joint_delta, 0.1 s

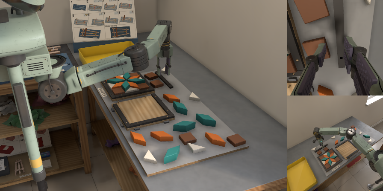R joints 8 101 -93 61 -79 93 -32, 824 250 78, -1 0 -100, 100 -8 -1, 34. Torso joints 618. Base. Camera 128 -1296 886, 31 81 -49, 93 -36 -1

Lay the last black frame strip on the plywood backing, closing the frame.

R463491495447490497438500 B500500500
